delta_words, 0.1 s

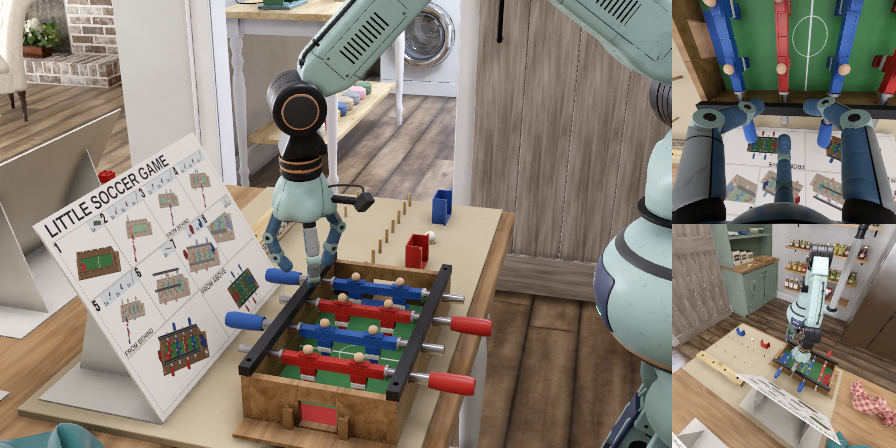R -48 519 1078, 3 100 9, -75 8 -65, 52, tips 0 -34 147, 29 17 147, -29 17 147. Base. Camera 661, -1 39 92, 100 2 0

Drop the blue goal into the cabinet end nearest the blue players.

R right 22 up 12 away 50 tipright 3 open 34t500484500i515509500m485509500
